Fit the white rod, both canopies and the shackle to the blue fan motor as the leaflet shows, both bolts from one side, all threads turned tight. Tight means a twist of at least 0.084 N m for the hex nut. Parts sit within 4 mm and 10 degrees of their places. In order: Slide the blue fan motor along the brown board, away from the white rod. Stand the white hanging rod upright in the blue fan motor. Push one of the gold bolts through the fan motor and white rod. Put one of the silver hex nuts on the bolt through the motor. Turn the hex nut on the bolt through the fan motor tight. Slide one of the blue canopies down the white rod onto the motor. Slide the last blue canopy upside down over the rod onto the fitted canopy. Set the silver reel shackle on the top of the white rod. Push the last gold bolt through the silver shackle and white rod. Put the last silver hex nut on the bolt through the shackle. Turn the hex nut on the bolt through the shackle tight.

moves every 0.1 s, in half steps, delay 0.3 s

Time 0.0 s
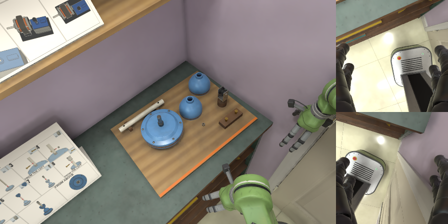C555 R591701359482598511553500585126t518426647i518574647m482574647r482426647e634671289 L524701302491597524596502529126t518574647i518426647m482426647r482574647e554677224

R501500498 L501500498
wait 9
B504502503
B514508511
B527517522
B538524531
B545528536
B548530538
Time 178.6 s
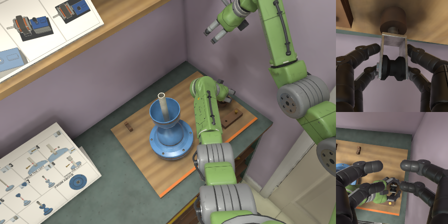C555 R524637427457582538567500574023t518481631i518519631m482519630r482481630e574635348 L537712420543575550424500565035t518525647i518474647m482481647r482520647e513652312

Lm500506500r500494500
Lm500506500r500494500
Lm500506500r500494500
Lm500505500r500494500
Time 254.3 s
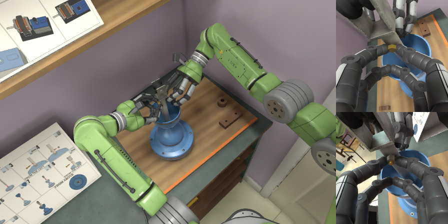C555 R482658371437546437451540578008t518488646i518512646m482506644r482494644e565637347 L468658366556550566547546425007t519511646i518489646m482494645r482503645e485655275

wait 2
L503498500
R503496498
Ri499488495
Rt501507497i499487495m500495498r500505498
Rt501508497i499484494m500493497r500507497
Ri498484494 L503498498503500500500
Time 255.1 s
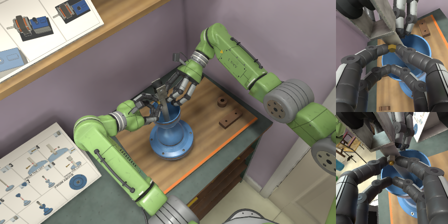C555 R482658371437546437451540578009t518488646i518513646m482507644r482494644e565637347 L468658366556550566547546425007t519511646i518489646m482494645r482503645e485655275

R502496496492500496500i498484493 L504498499509500505500
R502496496485500491500t501508496i498485493 L503498500512500509500
R502496496489500493500t501510496i498482492m500491496r500509496 L503498500509500505500
Rt501512495i498480491m500489495r500511495
Rt500513494i498477489m500487493r500513493
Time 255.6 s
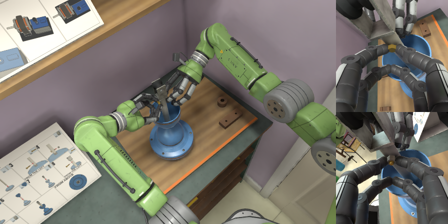C555 R482658371438545436452542577009t518488647i518513647m482506644r482494644e565636347 L468658366556549567546549426007t519511646i518489646m482494645r482503645e485655274

Rt500514493i498475487m500485492r500515492
Rt500511495i499481491m500489494r500511494
Rt500503499i500493498m500496499r500504499
Rt500499500i500501500m500501500r500499500
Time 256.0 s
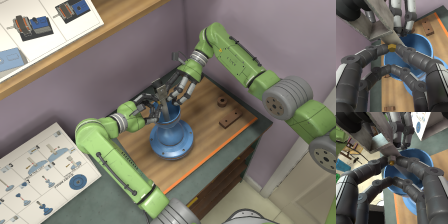C555 R482657371439544434453547575008t518488646i518513647m482506644r482495644e565635348 L468658366555548569545552428007t520511646i518488646m482494645r482503645e486656274

Rt500498500i500502500m500501500r500499500
Rt501498500i500502500m500502500r500498500
Rt501497500i500502500m500502500r500498500 Li501541470
Rt500496500i500503500m500503500r500497500 Li501541470
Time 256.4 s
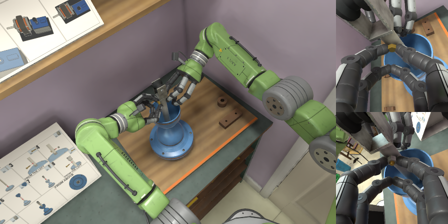C555 R482657371439544434453547575010t518488647i518514647m482507644r482494644e565635348 L468658366555548569545552428007t520511646i518488646m482494645r482503645e486656274

R502500499 Li501541470
Rt500499500 Li501541470
Ri500500499m500503501r500497501 Li502541470
R503500498501500502500t500498500i500501500m500507502r500493502 L500498497500500500500i502541470
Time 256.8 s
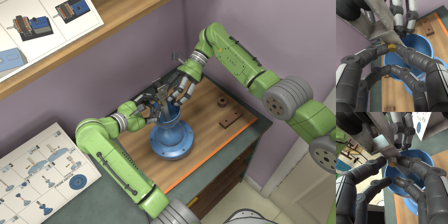C555 R482657371439544434453547575016t519484646i518517647m482509644r482491644e564635348 L468658366555548569545552428007t519511646i518488646m482494645r482503645e486656274

R502500499511500507500m500507502r500492502 L502498496492500496500i502541470
R503500500525500516500m500506501 L502498496480500488500i502541470
R501500502544500527500i500501500r500496501e509512488 L505500496464500477500i502541470e474472531
R501500502560500537500 L505500496451500467500i502541470
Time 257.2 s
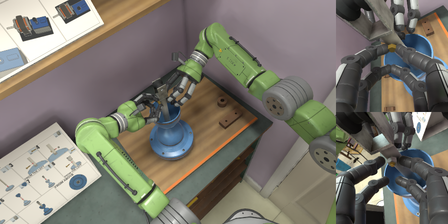C555 R482658371438544435453546575020t518482646i518518646m482514645r482486645e564635348 L468658366555548568545551427007t519511646i518488646m482494645r482503645e486656274

R500500500572502545500 L503500495440500463500i502541471
R498498501574502549500 L504498492436500461500i502541471
R500496503573500547500 L505496493437500463500i502541471
R500498503566498542500t500502500i500498500m500498500r500502500 L503496495443500466500i502541471
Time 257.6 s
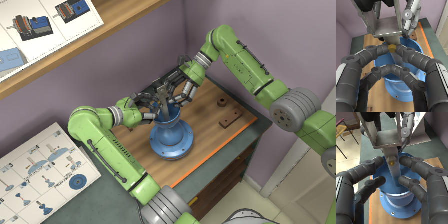C555 R482658373428550452447504585022t518481646i518519647m482519646r482481647e569640341 L469658366565555552552517416006t519511646i518489646m482494645r482503645e481650280

R500498500550500532500t500504499i500494498m500495499r500506498e515524478 L503498495456498473500i502541471e471440538
R500498500533500522500t500502500i500498500m500499500r500502500 L505500496471498482500i502541471
R502498499517500512500t500504500i500496500m500497500r500504500 L503500498485500491500i502541471
R503498498i500497501m500497501r500503501 Lt500471483i502540471
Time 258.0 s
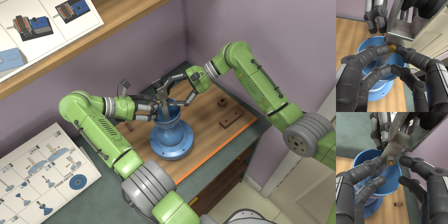C555 R481658374412542477455446571021t518482646i518519647m482518646r482482647e578652329 L470657364580553528550467420007t518511646i518489646m482494645r482503645e473631290

Rt500504500i500496500r500504500e493532508 Li502540471
Rt500504500i500495500m500496500r500504500 Li502540471
Rt500502499i500496499m500497499r500504499e495522507 L503500498t501471483i502540471
Rt500508496i500487494m500489495r500511495 Li502540471
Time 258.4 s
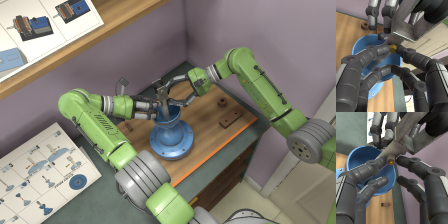C555 R481657374409538481459436565012t518486646i518514647m482514646r482486647e580654325 L470657364583550524548456424007t517511646i518489646m482494645r482503645e471626293

Rt500514493i500480490m500482491r500518491e497510502 Li502540471
Rt500516493i500478489m500482491r500518491 Li502540471
R500498497493500495500e497498502 L503500498507500505500i501540471e502518499
R502498496483500488500 L503502498513500510500i501540471e507532492
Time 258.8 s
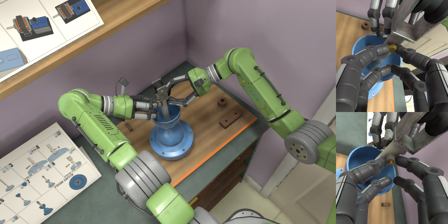C555 R481657374409538481459436565009t518487646i518512646m482507644r482494644e580657326 L470657364583550524548457424007t517511646i518489646m482494645r482503645e471626293

R502498496470500481500 L503502498525502516500i501540472
R502500496456500473500 L502500499536502523500
R503500495446500467500 L501500502546500530500e527558466
R506498495439500461500t501512495i500482492m500488495r500511495e465454553 L500498503554500533500e517534479
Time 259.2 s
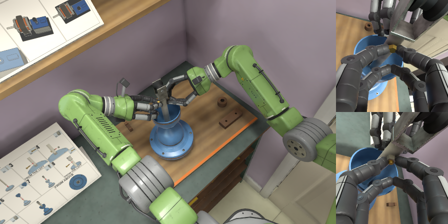C555 R481658374412542478456445571008t518488646i518512646m482506643r482495643e579656327 L470658364580553527550465421006t518511646i518489646m482494645r482503645e472629291

R505494493435500460500t501506497i500490496m500495498r500505498 L498496501557500534500
R505494493435500460500t501505498i500491497m500496499r500504499 L500498500556500535500
R505492493442500462500t500508497i500488495m500493497r500506497 L502498499550500532500
R505492496452500469500t500507497i500491496m500495498r500505498 L503498500544500527500
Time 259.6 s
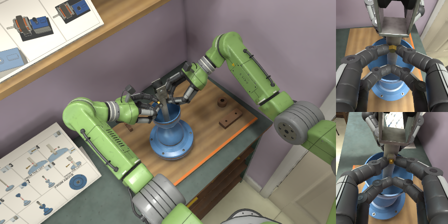C555 R481659373424550458447491584006t518489646i518511646m482506644r482495644e573648336 L469658365568556546552507415006t518511646i518489646m482494645r482503645e478640284

R503494498464500477500t500508497i500488495m500493497r500507497 L503498500532500518500
R502494496476500486500t501510496i500485494m500491496r500509496 L502498499520500512500
R502496496t501511495i500482492m500489494r500511494 L502498499511502507500
R502498496497500500500t501509496i500485494m500491496r500509496 L504498499i501541471
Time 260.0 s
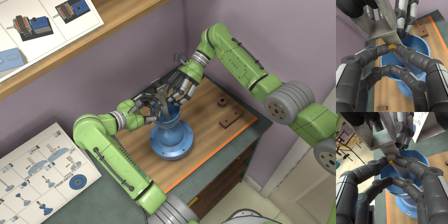C555 R482658372437546437451539578007t518488646i518512646m482507644r482495644e566638346 L468658366556550566547546425007t519511646i518489646m482494645r482503645e485652275

Rt500503499i500495498m500497499r500503499 Li501541471
Rt500499500i500501500m500501500r500499500 Li501541471
Rt500498500m500502500r500498500 Li502541471
Rt500497500i500502500m500502500r500498500 Li502541471
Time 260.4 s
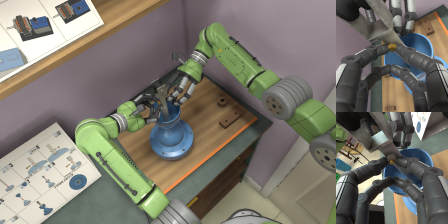C555 R483658371439544434453547575007t518489646i518512646m482506644r482495644e564635349 L468658366554548569545553428007t520511646i518489646m482494645r482503645e486655273

Rt500498500m500502500r500498500 Li502541471
Rt500497500i500502499m500503500r500497500 Li502541471
Rt500499500 Li502541471
Li502541471
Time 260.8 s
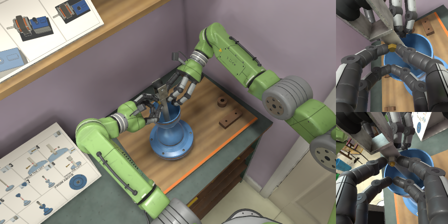C555 R482657371439544434453547575014t517486646i518516647m482509644r482493644e564635349 L468658366555548569544553428007t519511646i518489646m482494645r482503645e487655273

Rm500502501r500497501 Li502541471
R503498498503500500500t501498500i500502500m500505501r500493501 L500498497499500498500i502541471
R502498499512500506500t501497500m500507502r500492502 L500498497492498493500i502541471
R502500499524500514500t501497500 L503498498482498486500i502541471
R500500500542500528500m500504501r500496501e507512489 L505498496464500477500i502540471e469486535
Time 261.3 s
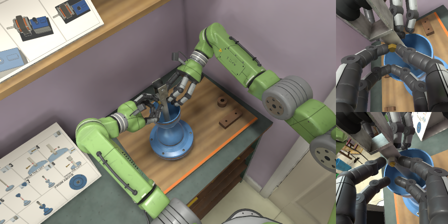C555 R483658371439544434453547575017t517484646i518517646m482512645r482489645e564635349 L468658366555548568545552427007t519511646i518489646m482494645r482503645e486655273

R500500500558500538500 L503498495450502468500t500471482i502540471
R498500501572502545500 L502500496440500463500i502540472
R500498503577502549500i500501500 L505498493436500461500i502540472
R501498502573500547500 L504498492437500463500i502540472
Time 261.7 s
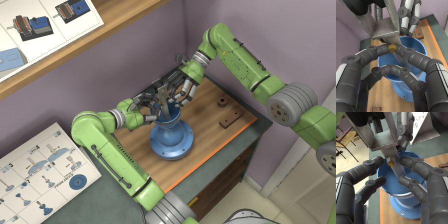C555 R482658372432549445447520583022t519481646i518519646m482518646r482482646e567637345 L469658366561553558551530419006t518511646i518489646m482494645r482503645e483652277

R501496502566500542500t500502500i500498500m500498500r500502500 L503498495443500466500i502540472
R498496501550500532500t500504499i500495499m500495499r500505499 L505498496456500473500i502540472
R498498501532500521500t500502500i500499500m500498500r500502500e509516485 L503500495471500482500i502540472e481464525
R502500499516500510500t500504500i500496500m500496500r500504500 L503500495484500492500t500471483i502540472
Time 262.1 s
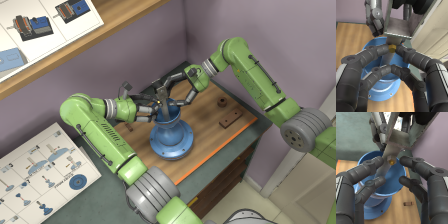C555 R481658374415545473453457577022t519481646i518519646m482519646r482481646e576649331 L469658364577554533551477417006t518511646i518489646m482494645r482503645e475636287

R503498498i500497501m500496501r500504501 L505500496494500499500i502540472
Rt500504500 L505500496i502540472
Rt500499500i500496500m500496500r500504500 Li502540472
Rt500502499i500497499m500497499r500503499 Li502540472
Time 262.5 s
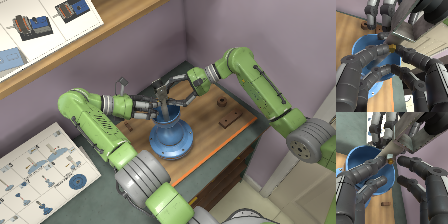C555 R481658375410538482460436565015t519485646i518516646m482515646r482485646e580654325 L470657364583550523548456424007t517511646i518489646m482494645r482503645e471626293

Rt500508497i500490496m500490496r500510496 Li502540472
Rt500510497i500489495m500489495r500512495 Lt501471482i502540472
Rt500508498i500492497m500493497r500507497 Li502540472
R502498496492500496500t500507497i500492497 L503502498505500503500i502540472
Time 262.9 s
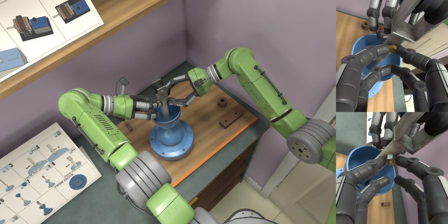C555 R481657375409538482460436565011t518485647i518512646m482511646r482490646e580655325 L470657364583551523548456424007t517511646i518489646m482494645r482503645e471626293

R502498496483500491500t500508496i500491496m500494497r500506497 L503502498515500509500i501540472
R502498496470500481500i500490496 L502502499526502517500i501540472
R502498496458500472500 L502502499537502524500i501540472e520548474
R503500495446500467500t500508497i500489495m500493497 L501500502546500530500
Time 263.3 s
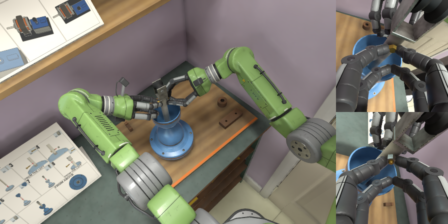C555 R481658374410540480458440568009t518487646i518512646m482506644r482494645e580654325 L470657364582552525549460423006t517511646i518489646m482494645r482503645e472627292

R506498495437500463500r500507497e459480561 L501498502553500532500e515538480
R506496495435500460500t500510496i500488495m500492496r500508496 L500498500557502534500
R503496495437500458500i500486494m500490495r500509495 L500498500556500535500
R505496493442500462500t501512496i500485494m500489495r500511495 L500498500550500532500
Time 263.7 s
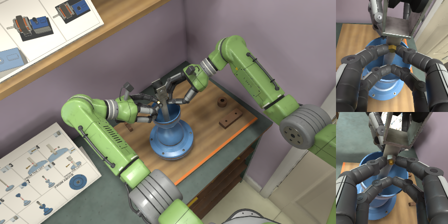C555 R481658373420548464449477583009t518487646i518511646m482506644r482494644e575647332 L469658365571557541553494415006t518511646i518489646m482494645r482503645e476638286

R506496495450500468500t501509497i500488496m500492497r500507497 L500498500543500525500
R503496498464500477500t501506498i500491497m500496499r500504499 L500498500532500518500
R502498496478500485500m500496498r500504498 L502500499520500512500
R502498496489500493500i500490496 L502500499511500507500
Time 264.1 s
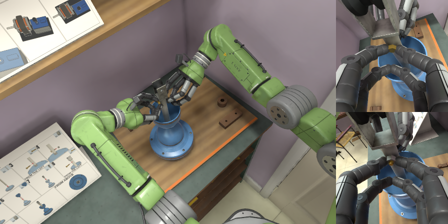C555 R482658372434547441450531581008t518487646i518512646m482506644r482494644e567640344 L468658366558552563549539422006t518511646i518489646m482494645r482503645e484650277

Rt500507497i500489495m500494497r500506497
Rt500509496i500486494m500492496r500508496
Rt500510495i500484492m500490495r500510495 Lt499472483i501541470
Rt500508496i500487494m500491496r500509496 Li501541470
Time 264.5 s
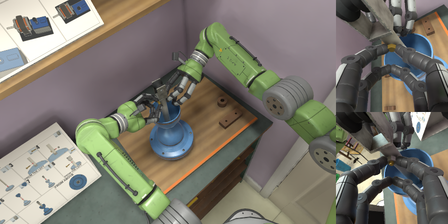C555 R483657371439544434453547575009t518487647i518512646m482506644r482494644e565635348 L468658366554548569545553428007t519511646i518488647m482494645r482503645e487655273

Rt500502499i500495498m500497499r500503499 Li501541470
Rt500499500i500501500m500501500r500499500 Li501541470
Rt500498500i500502500m500502500r500498500 Li501541470
Rt500498500i500502500m500502500r500498500 Li502542470
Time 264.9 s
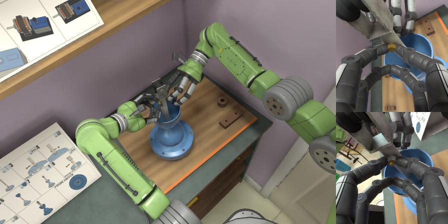C555 R483657371439544435454547575008t518488646i518512646m482506644r482494644e565635348 L468658366554548569545553428007t519510646i518488647m482494645r482503645e487655273

Rt500497500i500502500m500503500r500497500 Li502542470
R502500499i500503500m500503500r500497500 Li502542470
Ri500502500m500505501r500495501 Li502542470
R502498499501500502500t500498500i500503500m500507501r500493501 L502498499499500498500i502542470
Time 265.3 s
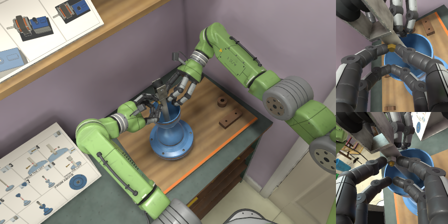C555 R483657371439544434453547575013t518485646i518515646m482508644r482492644e565635348 L468658366554548569545553428007t519510646i518488647m482494645r482503645e487655273

R502498499516500510500t500497501m500508502r500492502 L503498498485500491500t499473484i502542470
R502498499536500523500t500498500i500502500 L503500498471500482500i502542470
R500500500558500535500r500496501 L503500495454500470500i502541470
R498500501576500547500 L505498493438500460500i502541470
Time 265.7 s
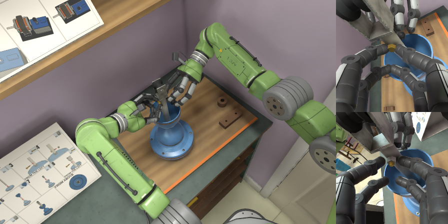C555 R482657371438544435453545576019t518482646i518517646m482514645r482486645e565635348 L468658366555549568546550427007t519510646i518488647m482494645r482503645e487655273

R500498503583500554500m500501500 L505498493430500456500i502541471
R500498503582500552500t500502500i500498500m500499500r500502500 L503496495431500458500i502541471
R500498503566500542500t500505499i500493498m500493498r500508498e524538466 L503498495443500466500i502541471e462428548
R498496501546500530500t500501500i500499500m500498500r500502500e514518482 L503498495460500478500i502541471e472460535
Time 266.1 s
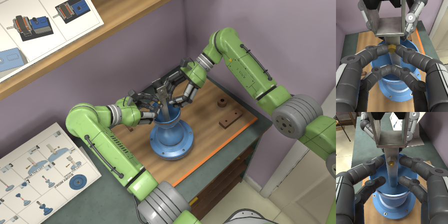C555 R482658373424550458447491585022t518481646i518519646m482519646r482481646e571644339 L469658365568556547553507415006t518511646i518489646m482494645r482503645e481644281

R502498499525500516500t500504501i500497501m500496501r500504501 L502500496479500489500i502541471
Rt500503501i500498501r500503501 Li502541470
Rt500504500i500496500m500496500r500504500 Lt500472483i502541470
Rt500506500i500495500m500494500r500506500 L505500496500500500500i502541470
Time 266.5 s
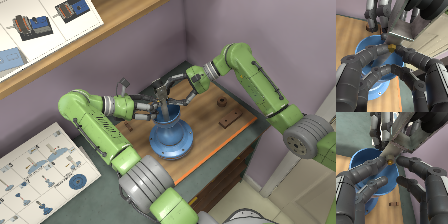C555 R481657374412541478456443570016t518484646i518515646m482515646r482485646e578654328 L470657364581553527549464421007t518511646i518489646m482494645r482503645e473628291

R502498499t500501500i500499500m500494500r500505500 Li502541470
Rm500495500r500505500e497516505 Li502541470
Rm500494500r500505500 Li502541470
Rt500514494i500483493m500485493r500515493 Li502541470
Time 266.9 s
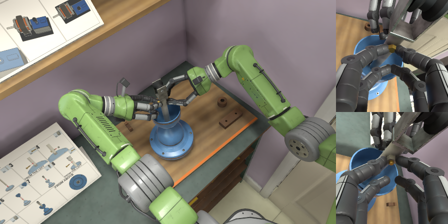C555 R481657374411541479457441569010t518487648i518514647m482511647r482490647e579655327 L470657364581552526549463421007t517511646i518488646m482494645r482503645e472627291

Rt500525487i500468482m500471481r500529481 Li502541470
Rt500533480i500458471m500462469r500538469 L503500498500500500500i502541470
R500498497492500496500m500463471r500537471 L502502499505500503500i501541470
R500498497483500491500t500531481 L502502499512502509500i501541470
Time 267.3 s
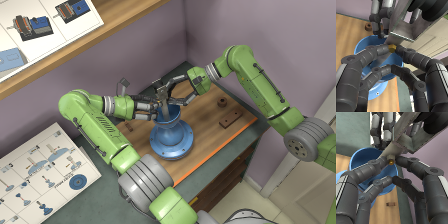C555 R481657374411541479457442569008t518488647i518512646m482506646r482494646e579655327 L470657364581552526549463421007t517511646i518488646m482494645r482503645e472627291

R502498496471500482500 L502500499522502515500i501541471
R505500496458500472500 L502500499533500520500
R503498495444500465500 L502500499541500526500
R503498495436500461500 L500498500546502530500
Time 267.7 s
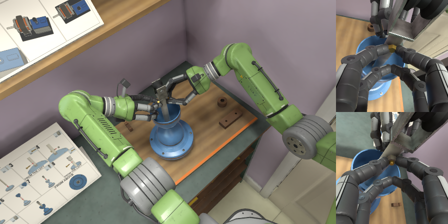C555 R481658374413543475454450574006t518489646i518512646m482505645r482495645e578654328 L469658364579554530551470419006t517511646i518489646m482494645r482503645e473630290

R506496495435500460500 L500498500549502530500
R506496495437500458500 L501500502549500530500
R503496495442500462500 L500498500544500527500
R503496495450500468500t501528484i500461475m500466475r500534475 L500498500537502521500
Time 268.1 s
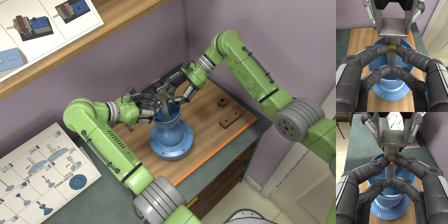C555 R482658372426549454447499585006t518490646i518512646m482505645r482495645e572645337 L469658365568556547553508415006t518511646i518489646m482494645r482503645e478642283

R503496498464500477500t501522489i500469483m500474483r500527483 L500498500528502516500
R503496498479500486500t501520489i500471484m500475484r500525484 L502500499517500512500
R502498496489500493500t501522488i500469482m500473483r500527483e495490509 L502498499509500505500e502516499
Rt501524487i500467480m500471481r500528481
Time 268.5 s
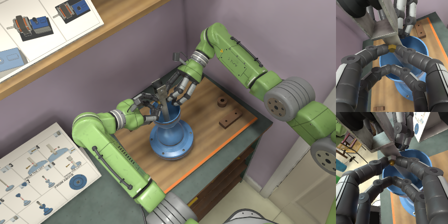C555 R483657371438544435453546575006t518490646i518512646m482505645r482495645e565635347 L468658366558551564548542423007t518511646i518489646m482494645r482503645e484653276

hold
Rt500525486i500465478m500469479r500530479
Rt500519490i500472485m500476485r500524485
Rt500507497i500490496m500491496r500509496
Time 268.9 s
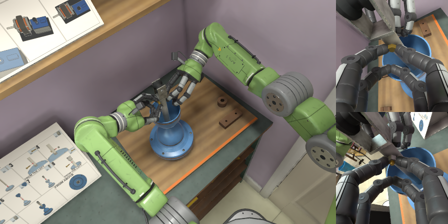C555 R483657371440542432455553572007t518489647i518512646m482505646r482495645e564632350 L468658366556549567546548426007t519511646i518488646m482494645r482503645e485656275

R502498496t500499500i500501500m500501500r500499500
Rt500499500i500501500m500501500r500499500
Rt500498500i500501500m500501500r500499500 Lt499472484i501541470
Rt500498500i500501500m500502500r500498500
Rt500495500i500505500m500507500r500493500
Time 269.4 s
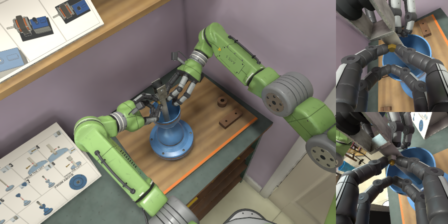C555 R483657371440542432455553572009t518488647i518514647m482506646r482494646e564632350 L468658366556549567546548426007t519511646i518488646m482494645r482503645e485656275

Ri500506499m500508500r500491500 Li501541470
Rt500498500i500503500 Li501541470
Ri500499500m500504501r500495501 Li501541470
R502500499501500502500t500498499i500500501m500505500r500495500 L502500499500500500500i501541470
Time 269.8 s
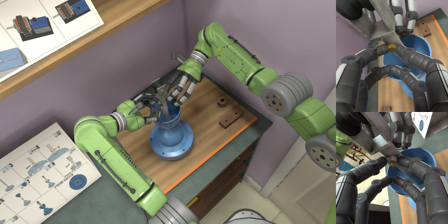C555 R483657371440542432455553572015t518485647i518516647m482510646r482491646e564632350 L468658366556549567546548426007t519511646i518488646m482494645r482503645e485656275

R502500499512500509500t500498500m500504500r500496501e503514495 L503500498493500495500i501541470
R500500500525500516500i500501500 L503500498484500490500i501541470
R501498502545500528500r500499500 L502500496471500482500i501541470
R500500503561500539500 L503500495460500475500i501541470
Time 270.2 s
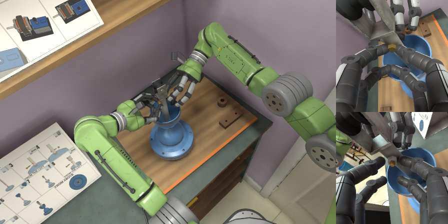C555 R483657371440542432455553572020t518483647i518519647m482517647r482483646e564632350 L468658366556549567546548425007t519511646i518488646m482494645r482503645e485656275

R498500501574500546500 L505498496451500470500i501541471
R498498501580500549500 L503498495446500467500i501541471
R500498503577500549500 L503498495447500468500i501541471
R500498503569500545500t500502500i500498500m500498500r500502500 L503498495453500473500
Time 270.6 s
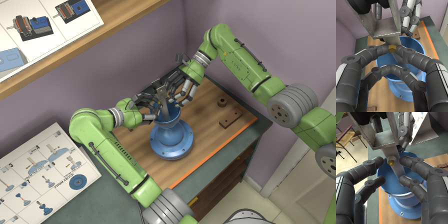C555 R482658372431549446448518583023t518481647i518519647m482519646r482481647e568639343 L469658366563554556551525418006t518511646i518489646m482494645r482503645e481650279

R500498500552500533500t500505499i500493498m500494499r500505499 L503498495465500479500
R500496500535500521500t500503500i500497500m500498500r500501500 L503500498476498486500
R502496499517500512500t500505500i500495500m500496500r500504500 L503500498
R502498499t500504501m500496501
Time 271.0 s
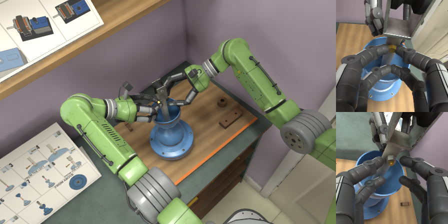C555 R481658374414544474453453575022t518481647i518519647m482519646r482481646e577652329 L469658364576555534552480417006t517511646i518489646m482494645r482503645e475634288

Rt500505500i500495500r500504500
R502500499500500500500t501500499i500495500m500495500r500504500
Ri500500499m500494500r500504501
Ri500500499r500504500
